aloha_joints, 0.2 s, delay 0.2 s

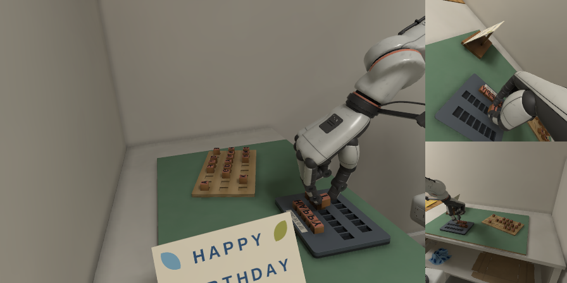R joints 0 -12 129 -33 41 9, 511 -44 76, -12 -18 -98, 99 -14 -9, 3, tips 22 50 176, 23 84 178, 9 64 89, -15 61 79, -31 60 72. Torso joints 410. Base. Camera 890 456 431, -25 -91 -34, -95 30 -9
[0.003, -0.218, 2.245, -0.584, 0.714, 0.153, 0.02, 0.022, 0.050, 0.176, 0.023, 0.084, 0.178, 0.009, 0.064, 0.089, -0.015, 0.061, 0.079, -0.031, 0.060, 0.072, 0.410, 0.000, 0.000, 0.000]

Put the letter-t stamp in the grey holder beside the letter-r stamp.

[-0.006, -0.208, 2.288, -0.633, 0.653, 0.244, 0.00, 0.023, 0.067, 0.170, 0.025, 0.067, 0.172, 0.009, 0.064, 0.089, -0.015, 0.062, 0.079, -0.030, 0.059, 0.073, 0.410, 0.000, 0.000, 0.000]
